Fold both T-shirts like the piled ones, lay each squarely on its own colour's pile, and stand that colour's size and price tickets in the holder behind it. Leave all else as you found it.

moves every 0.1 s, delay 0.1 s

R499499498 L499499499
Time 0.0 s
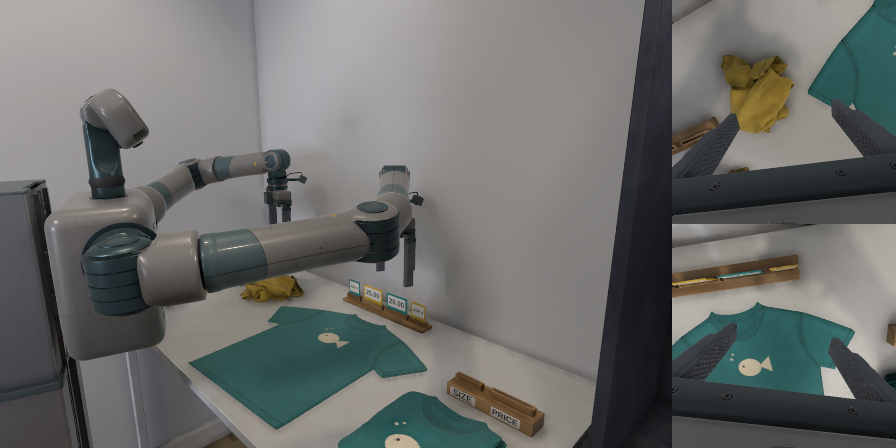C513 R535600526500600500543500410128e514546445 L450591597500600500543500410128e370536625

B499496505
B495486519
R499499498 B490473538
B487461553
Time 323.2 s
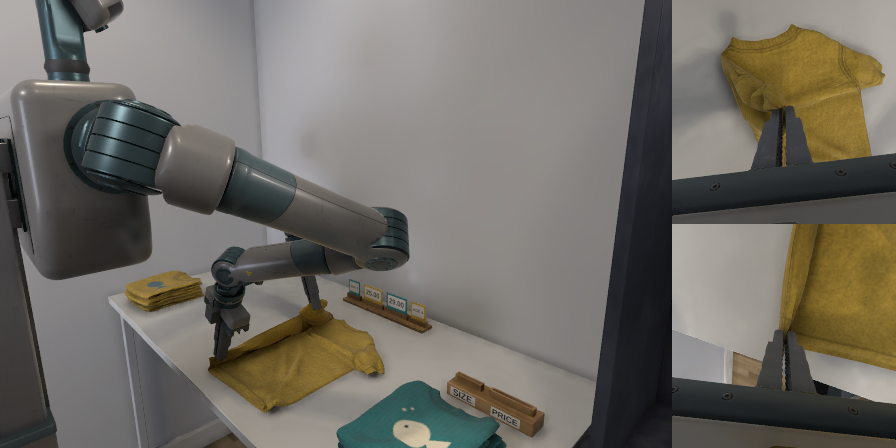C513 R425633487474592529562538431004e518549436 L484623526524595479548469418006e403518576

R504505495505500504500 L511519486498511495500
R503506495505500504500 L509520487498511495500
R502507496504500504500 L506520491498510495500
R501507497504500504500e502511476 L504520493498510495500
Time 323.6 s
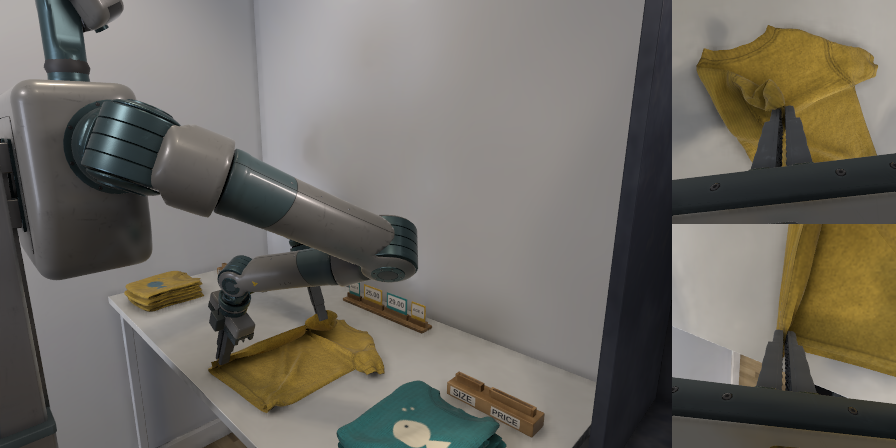C513 R426635485470589533560545433004e520552428 L488629522526593474536465413006e405524574

R500506498504500503500e501513475 L502519496498509495500
R500505499504500503500e499514475 L502518496499508496500
L501512498499505497500
hold
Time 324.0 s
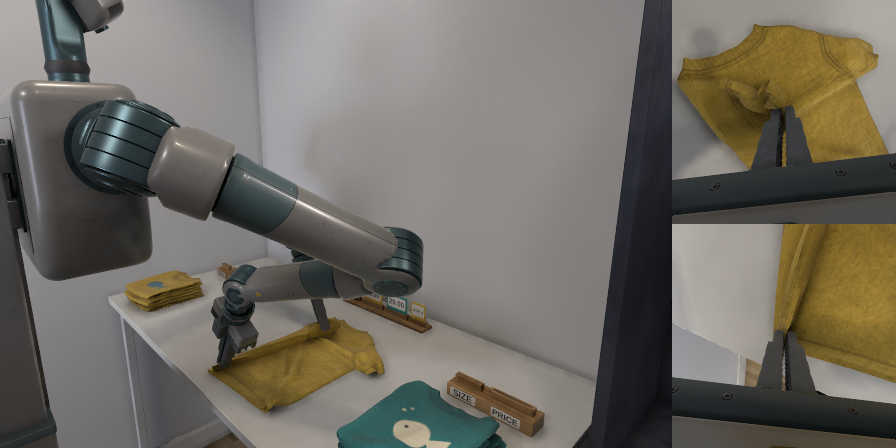C513 R427638485467587536558549435004e520556420 L489635521528591470526463411006e404530573

L499502499500501499500
hold
hold
R499500499 L499499499
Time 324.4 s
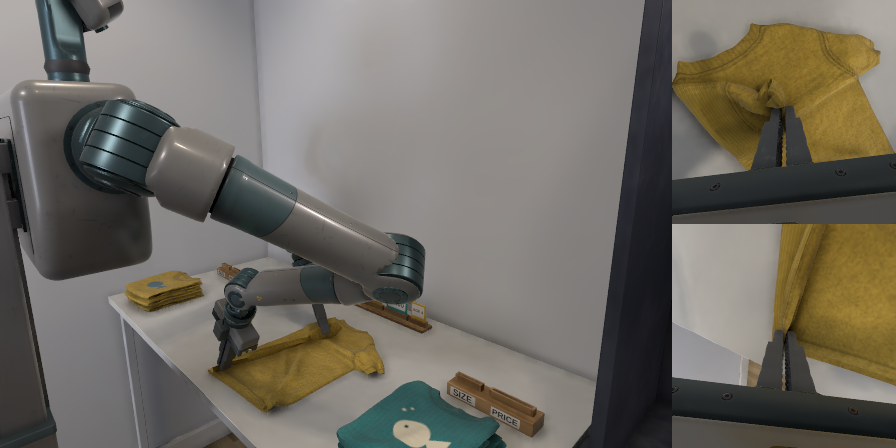C513 R427638485466586537558550436004e520556420 L489637521528591469524462411006e404531573

hold
hold
R499500500
R498500500 L499498498
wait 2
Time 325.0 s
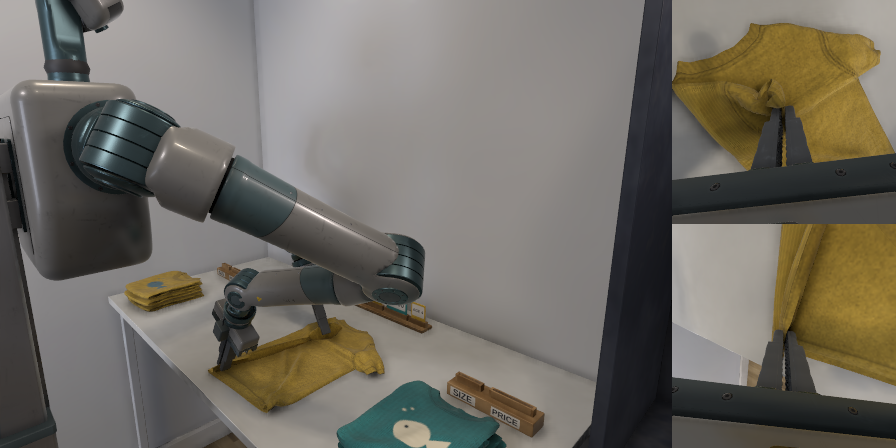C513 R427638485466586537558550436004e520556420 L489636520528591469524462411006e404531573

hold
R499501500 L497502502
R499502501500500499504 L496506504500501501504
R500502500498500497500 L496506504501501502500
R500501499495500495506 L498504502504501504508
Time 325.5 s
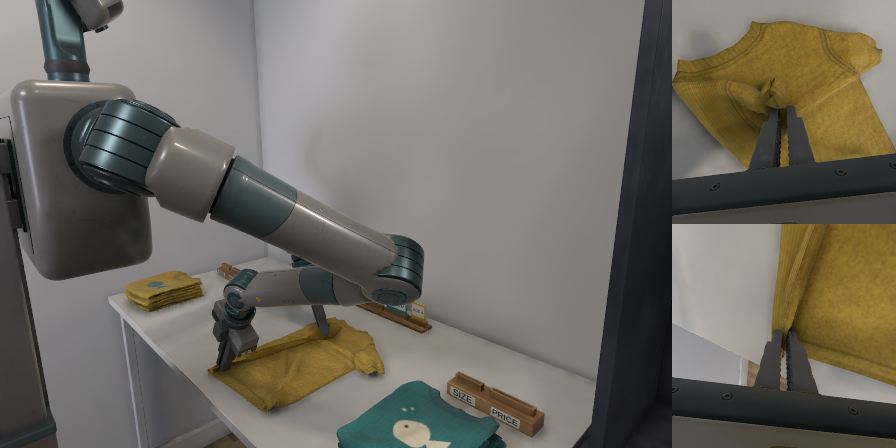C513 R427639485467587537558550436007e520557420 L488638521527591469524462410009e404531572

R501501498493500494500 L500501499506500505500e519491490
R502500497491500493503 L502499497507500506504
R503500496491500492500 L503499495508500506500
R503500495491500492500 L503499493508500506500
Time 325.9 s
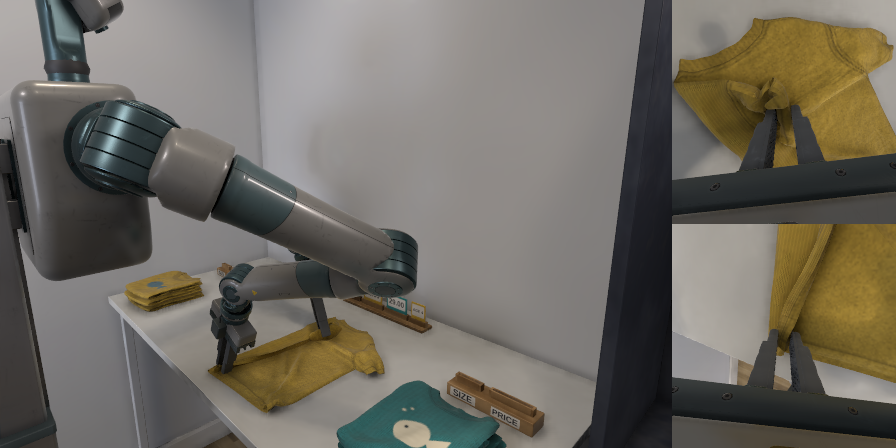C513 R427639484473592530561540432016e518555428 L489638521522594475525470408021e410528570

R503500494491500492500 L503500492508500506500
R504501494490500492500 L503500492507500506500
R504501494490500492500 L504501492507500506500
R504501494490500492503 L504500491507500505503
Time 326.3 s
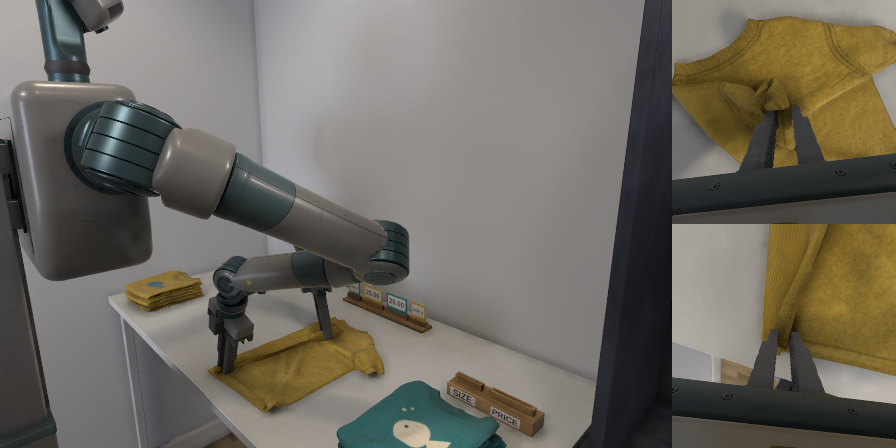C513 R429640483482596520564527428016e516553437 L490639519515597482527479406021e417526565

R504501494490500492500 L504500490507500505500
R505500493491500492500 L504500490507500505500
R506500491491500492500 L505500489507500506500
R507500489492500493500 L506500487507500506500
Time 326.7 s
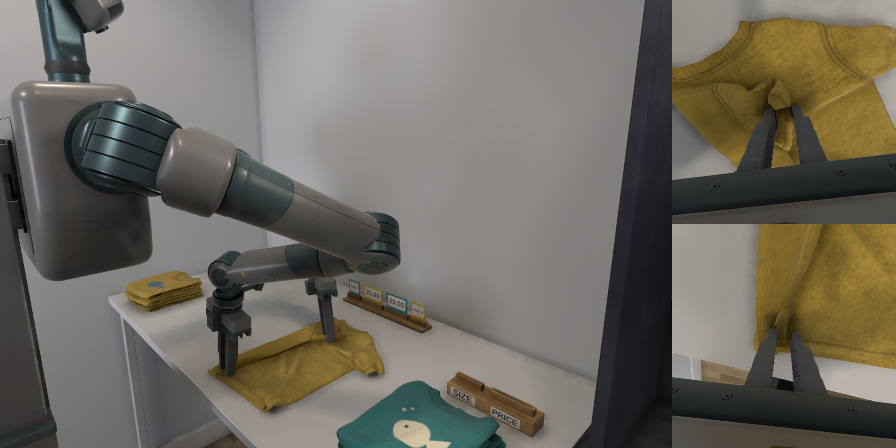C513 R430640481490599511566515426019e513551444 L492639516509599489528487405024e424525559

R509500488493500493500 L507500486507500506500
R509500488493500494500 L507499485507500506500
R509498489494500494500 L507498485507500505500
R508496490494500495503 L506496487506500504500
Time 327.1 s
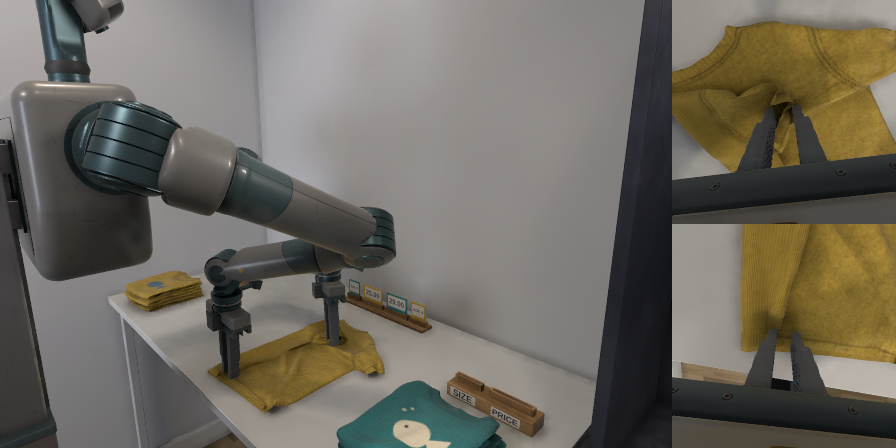C513 R434640477497600503567504426019e511549448 L494639512502600496529496404024e432525550

R506492492 L503491491504499503500
R504488495498500498503 L500486495502498502503
R503484498 L499483498501497501500
R503483499 L498482499500497500500
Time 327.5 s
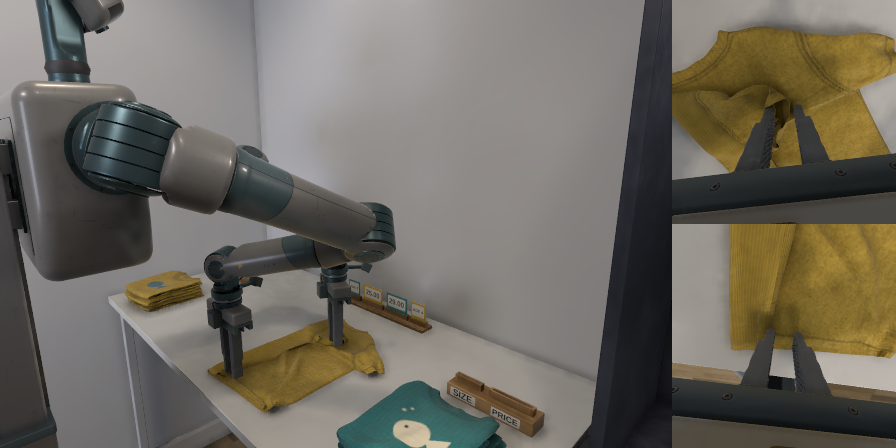C513 R436637476500600501567500426024e512547449 L495636509499600500531500405027e435523547

R503482499e507484501 L498481500500497500500
R503483498500500500503 L498481500500497500500
R503483499 L498481500500497500500
R503483498 L498482500500497500503
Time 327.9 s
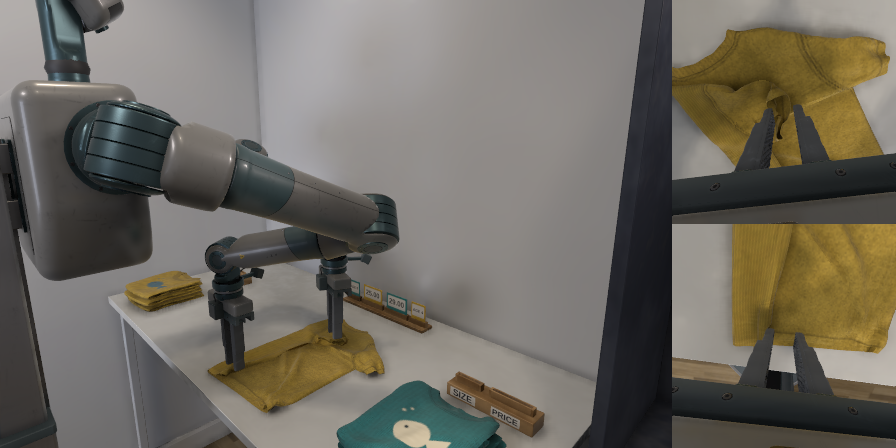C513 R437632476500600501567500426027e514542450 L495630509499600500534500406027e434518549

R503483499 L498482500500497500500
R503484499 L498483500500497500500
R502488499 L498487499
R500493499499500500503
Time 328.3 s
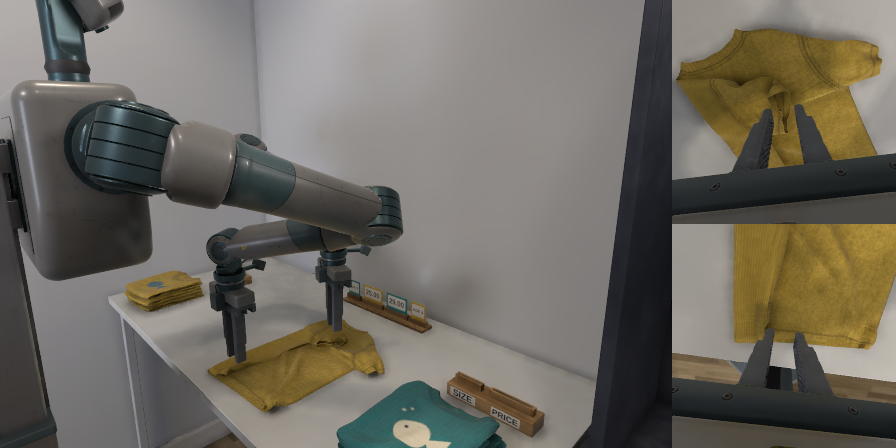C513 R438627475500600501567500426027e515539449 L495625509499600500537500407030e434515550

hold
hold
L499499500
hold
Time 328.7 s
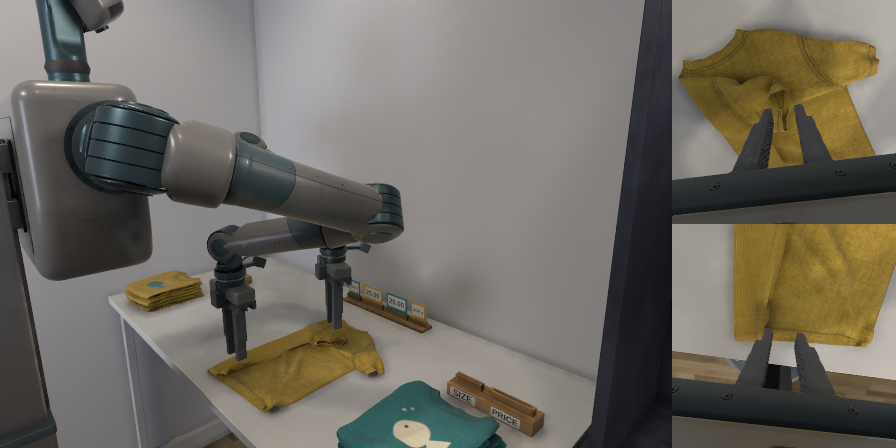C513 R438626475500600500567500426030e515538450 L495625509499600499537500407030e434514550

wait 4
R499499500 L499500500
hold
hold
L499499500
hold
hold
R510495493500501500500 L494494504500498500500
R521491487500503500500 L490488509500496500500
R532487480500504500500 L486483513500495499500
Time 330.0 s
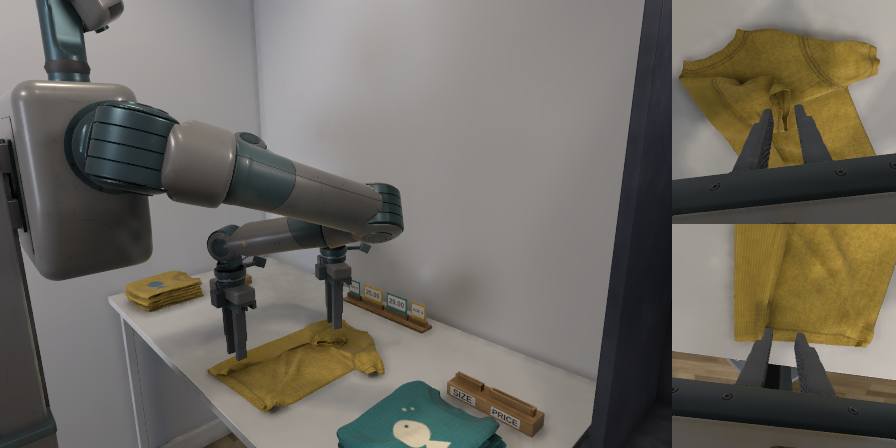C513 R441625474500600500566500425030e517537447 L494624511499600500538500408030e433513552

R538485476500505500503 L483480515500494499503
R542483473500505500500 L481478516501493500500e485480519
R546481472500506500500 L480477518501492500500
R549480470500507500500 L479476519501492500500
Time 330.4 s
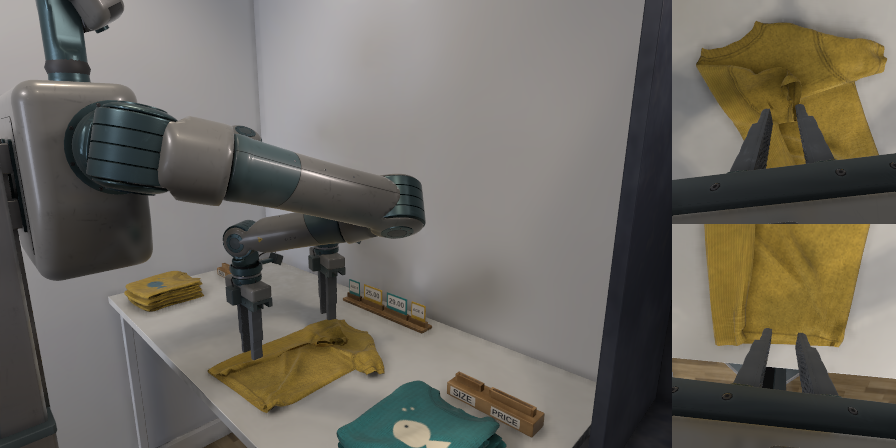C513 R452621468500600500562500422033e527530432 L489618515500600500544500410033e428507558

R551480468500507500500e526465431 L478475521500492500500
R553479467500507500500e522464427 L477474522500492500500e479478523
R554478470500507499504e517463428 L476472521500491500500
R556480483500507499500e511465438 L471471513499492501500
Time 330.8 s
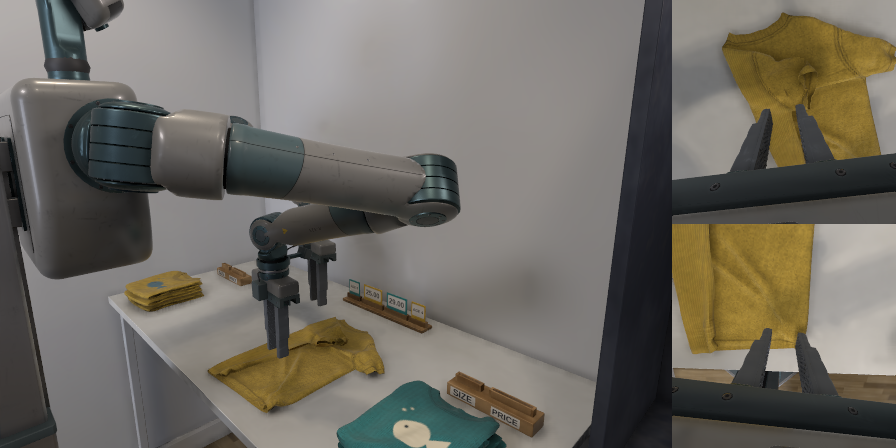C513 R469615459500600500556501417033e535519410 L483611521501600500552500414033e421500564

R558484498500508499503e506469454 L466470504499492502500
R558488513500508500500 L462469495498493504500
R559490523500508500500 L460469491498494504503
R557491527500507500500 L460470489497494504500
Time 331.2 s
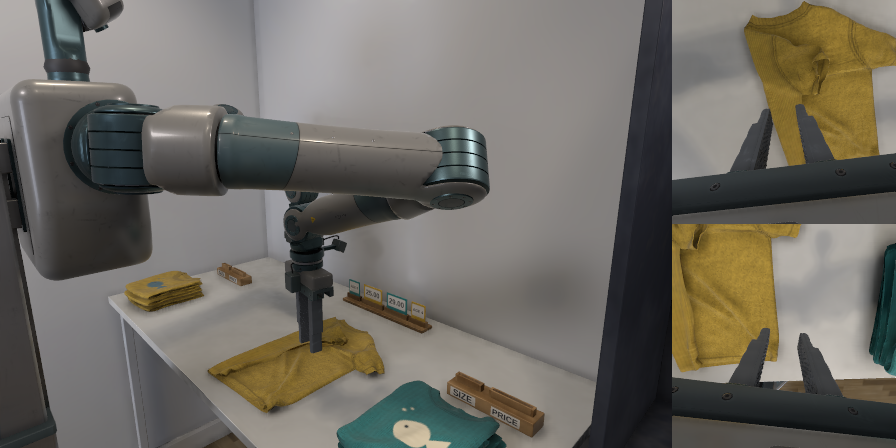C513 R487610459500600501549501413039e537510397 L473601522499600499559500419033e414492569

R555491528500507499503 L460471488497494504500
R551492526500507499500 L463472488497495504500
R548492525500507499500e500490508 L465474488498495504500e489490505
R544493523500506499500 L467476489498496504500e486483506
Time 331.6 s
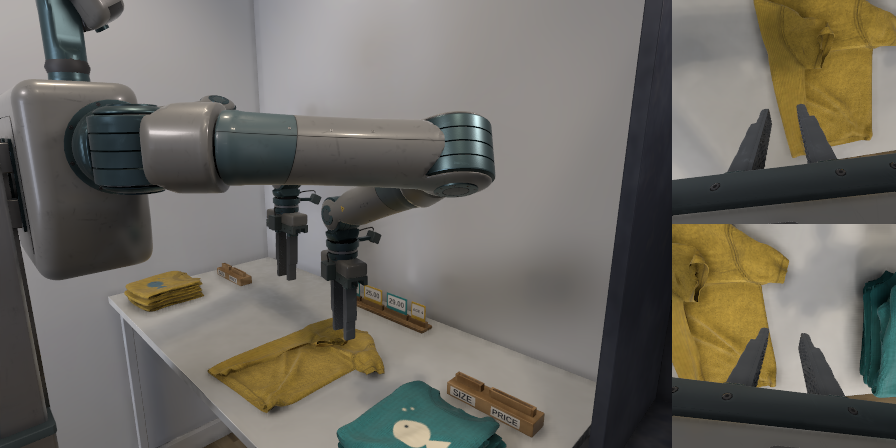C513 R504608468500600500543500410042e537507397 L461593518495600496564500423036e408486572

R539494520500505499500 L471479491498496503500
R527495514 L479485494
R515496508 L488491496
hold
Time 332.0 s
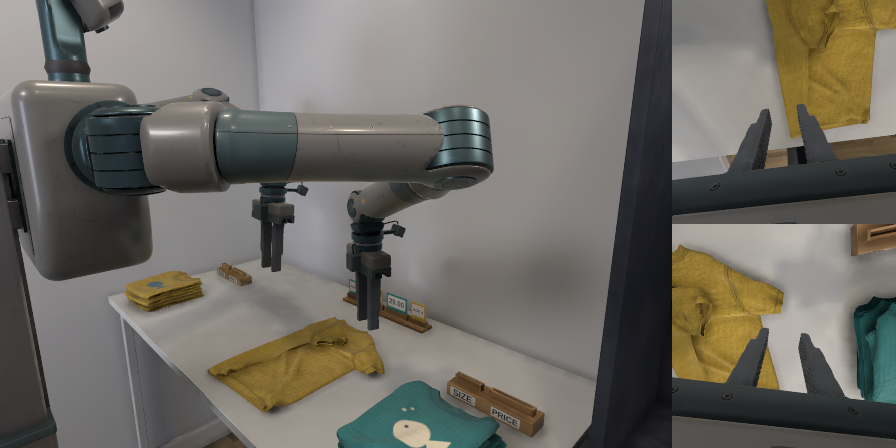C513 R516607474500600500538500407042e537505399 L453587515493600494567500425036e404482574

hold
hold
hold
R499501501 L500504493
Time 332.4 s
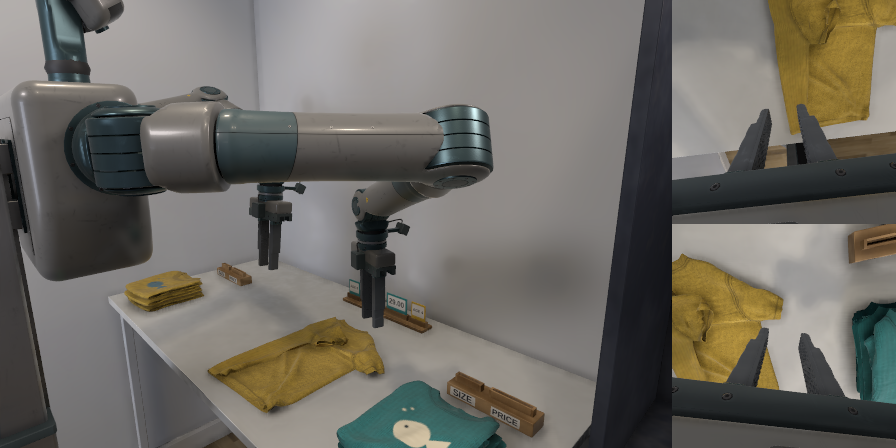C513 R517606475500600500538500407042e537505399 L453586515492600494567500426036e404482574

R499503502500501500500 L501508485
R500506504 L502514475500500499500
R500508505 L504519467
R501510506500501500500 L505524459501500498500
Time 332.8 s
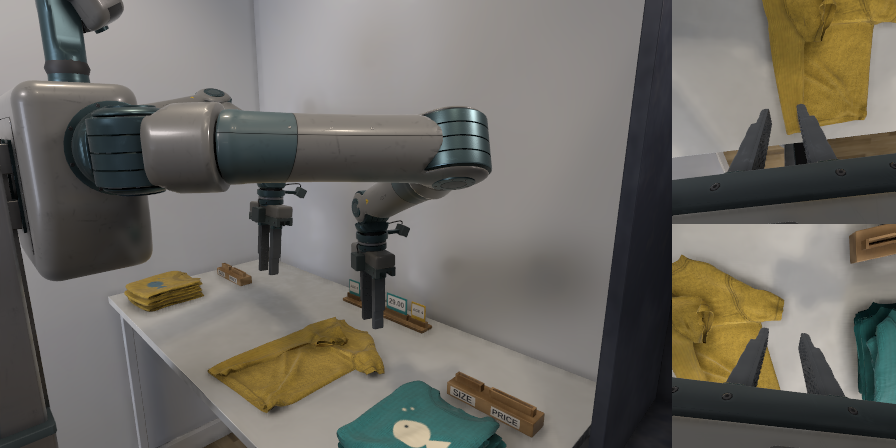C513 R517608476500600500537500407042e537506400 L454590509493600494567500426036e410484571

R501511507 L506528452e542520469
R501513507500502500500 L507531446501500498500
R501514508 L508534442501500498500
R501515509500502500500 L508536439501500498500
